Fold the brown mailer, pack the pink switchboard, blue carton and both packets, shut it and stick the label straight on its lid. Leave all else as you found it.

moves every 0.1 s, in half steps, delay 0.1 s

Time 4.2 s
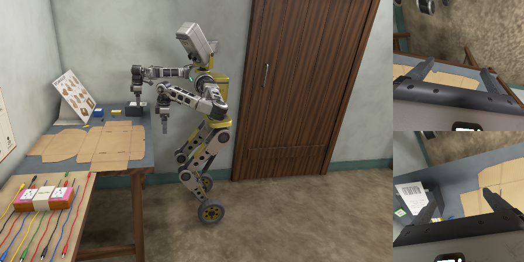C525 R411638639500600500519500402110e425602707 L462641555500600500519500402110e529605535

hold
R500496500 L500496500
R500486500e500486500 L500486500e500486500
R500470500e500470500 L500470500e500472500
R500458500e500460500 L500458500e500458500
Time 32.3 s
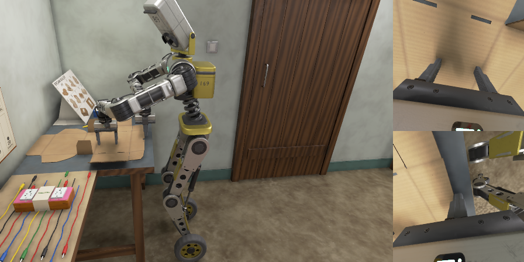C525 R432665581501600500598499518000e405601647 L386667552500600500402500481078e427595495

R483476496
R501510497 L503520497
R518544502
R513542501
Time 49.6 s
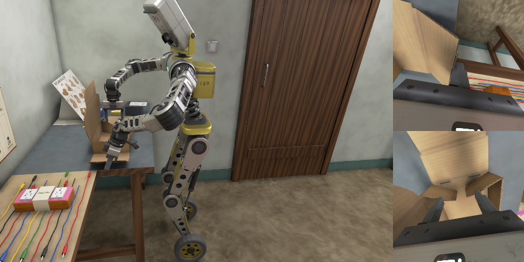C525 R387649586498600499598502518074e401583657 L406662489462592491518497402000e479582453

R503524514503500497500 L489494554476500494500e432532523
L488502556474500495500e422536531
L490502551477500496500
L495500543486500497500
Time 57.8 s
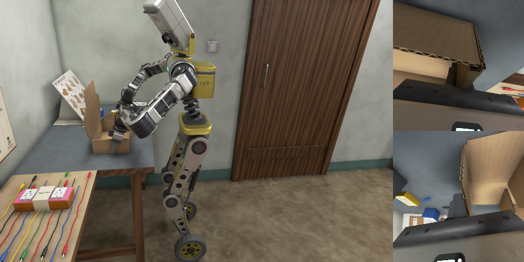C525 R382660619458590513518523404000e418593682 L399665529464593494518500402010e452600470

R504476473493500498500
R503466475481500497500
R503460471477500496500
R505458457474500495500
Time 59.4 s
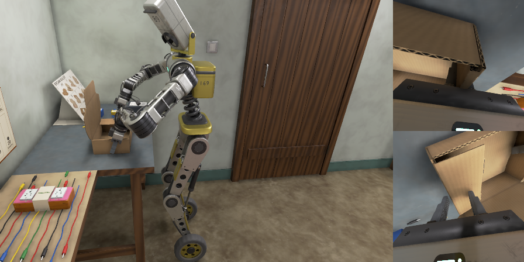C525 R388648589466587465517469407047e418595681 L399665529464593494518500402010e452600470

R498520494518500502500
R499510498506500500497
hold
hold
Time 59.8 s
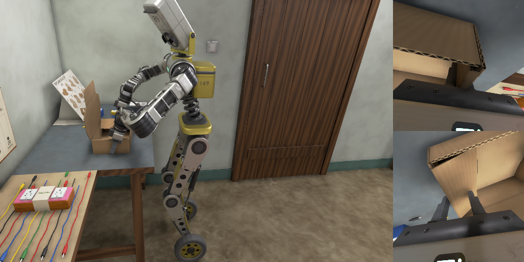C525 R388650589465590474517479404045e415598675 L399665529464593494518500402010e452600470

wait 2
R499520498513500501500
R499534498527500504496e475508458
R498540501527500504500
R497542503523500504492
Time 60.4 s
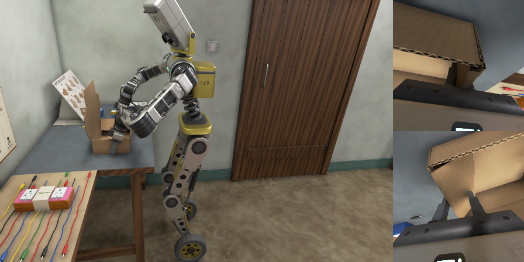C525 R388653589463591483517489402042e412598670 L399665529464593494518500402010e452600470

R496536512513500501494
R496530517504498499490
R494532517502500499478
R496536512502500499490
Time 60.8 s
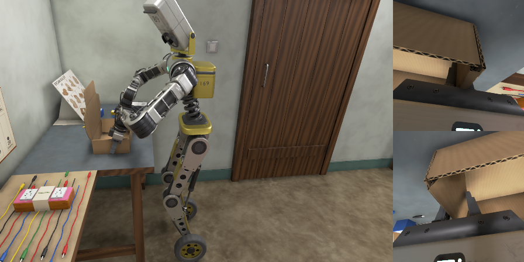C525 R387660591461592492518499402028e411600667 L399665529464593494518501402010e452600470

R498530501499500498492
R499520503502500499491
R497508499500500500500
R497510497
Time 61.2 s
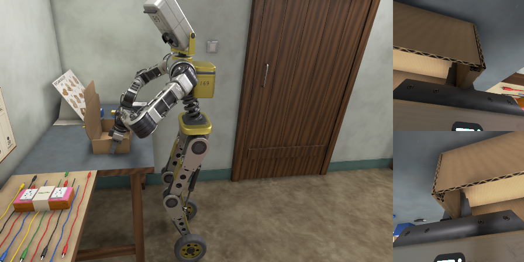C525 R387664593461592493518500402011e413602667 L399665529464593494518500402010e452600470

R497518497
R497528497
R499538496
R499544496
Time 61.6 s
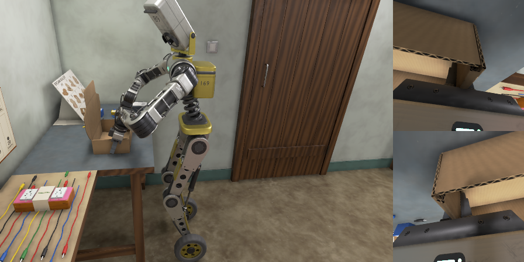C525 R387664593461592493517500402011e413602667 L399665529464593494518500402010e452600470

R499544496
hold
hold
R497518497499498503503
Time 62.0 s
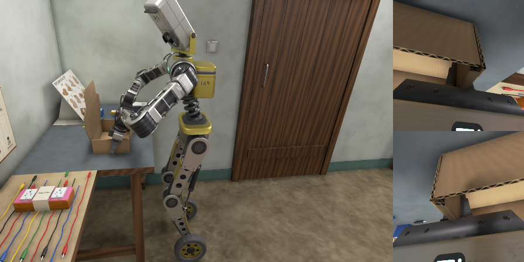C525 R387665593462592494517500401011e413603667 L399665529464593494518500402010e452600470

R496502500499498503497
R496498500499500503495
R495500498
hold
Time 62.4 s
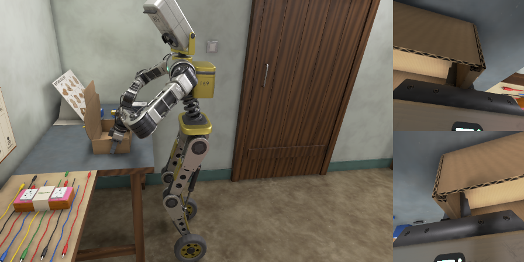C525 R387665593463593493518500402010e413602668 L399665529464593494518500402010e452600470

R495502498500500504497
R495512498500500504506
R495524498e501504497
R495534498
R496544500
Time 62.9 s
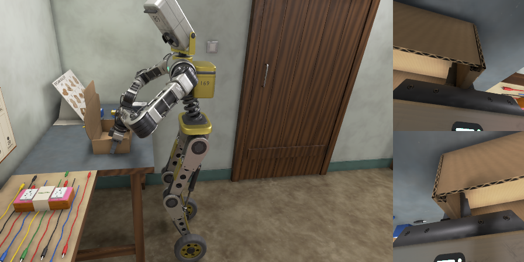C525 R387665593462592493518500402010e413602667 L399665529464593494518500402010e452600470

R497544499
hold
hold
hold
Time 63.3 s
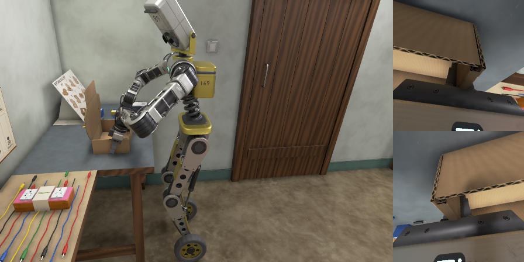C525 R387665593462592494518500402010e413602667 L399665529464593494518500402010e452600470

hold
R496504500500500500500 L496504500500500500500
hold
hold
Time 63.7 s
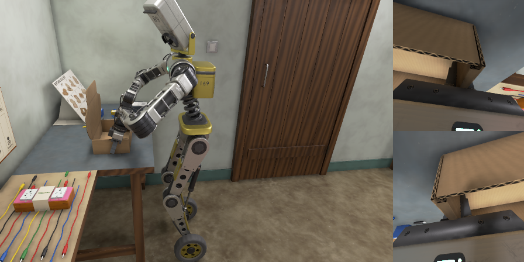C525 R387665593464593494518500402010e413602667 L399665529466594494518500402010e451600470

hold
hold
R500500500500500500500 L500500500500500500500
hold
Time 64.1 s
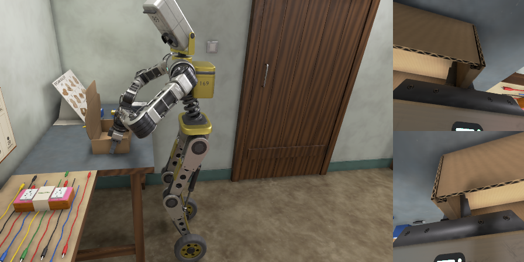C525 R387665593463593494518500402010e413602667 L399665529465594494518500402010e451600470

hold
R500502500
R500502500500500500519 L498502501501500502519
hold
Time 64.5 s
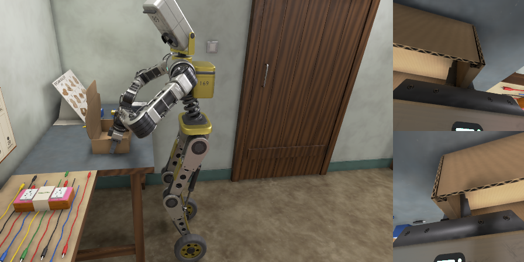C525 R387665593463593493518500402010e413602667 L399665529465594494518500402010e451600470

hold
hold
hold
R498484501500500504500 L499476498496500506500
R500454500 L500434496497500508500
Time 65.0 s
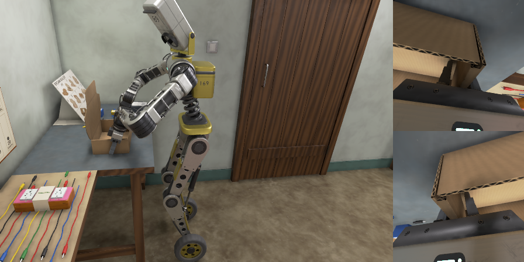C525 R387665593463593493518500402029e413602667 L399665529465593494518501402029e451600470

R500418500 L500400494
R500396500 L497388488
R498408512500504500500 L488412459
R498438527499510498536e495466519 L476456417500500500540
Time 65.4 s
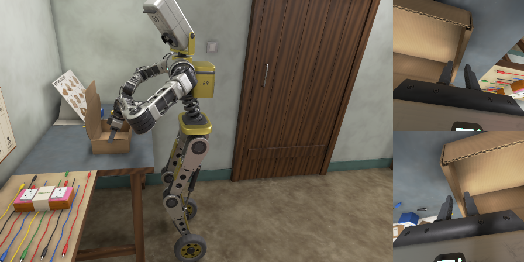C525 R387648593461592493518500402029e410596669 L399646528461592493518500402029e451593467

R497470557501520497500e512472542 L470486387500500500540e565456453
R492490595500530496500e538476569 L469498379500500500540e566458461
R492500621500538494500e557474585 L468500381500500500537
R492504626500540496500e565472582 L468502381499500503500
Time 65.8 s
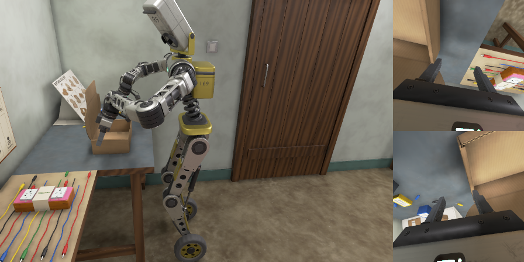C525 R386640606463593498503500400065e414590678 L393640506462592493517500402077e464583457

R491504624500540496500e568466574 L469502379
R492506621498540494500 L469502379
R492506621499540496500 L468502380500502500500
R493508623499540496500 L469502379
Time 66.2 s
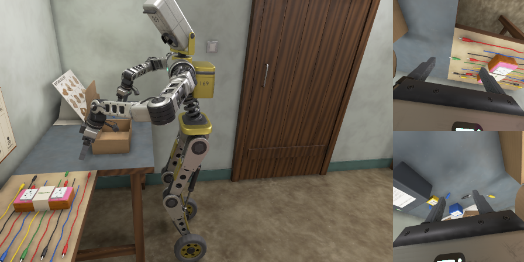C525 R384640633467594508473499404065e429583695 L386640479461592493517500402104e473579454

R491508624499540496500 L469502379
R491508624498538494500 L468502381499500503500
R490506622496538495500 L468502381
R493508623497540497500 L469502379
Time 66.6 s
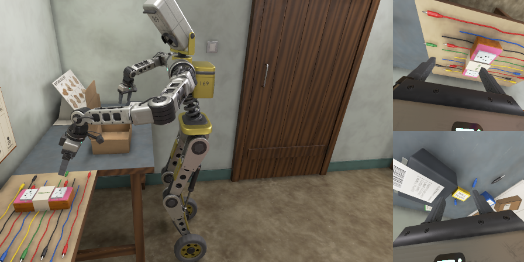C525 R382642660474595515445499416065e443575704 L379640452460592494517501401104e472579454

R492508621499540496500 L478502412
R492506621499540496500 L491502465
R494506621499538496500 L497500497
R494506616497538497500
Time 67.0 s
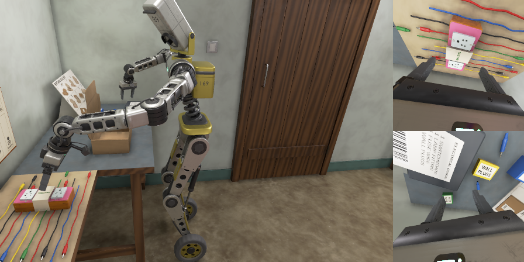C525 R380643687483596520423499437065e452570707 L375641434460592494516501401104e466581456

R494506584499528496500
R497504536
R500500504
hold
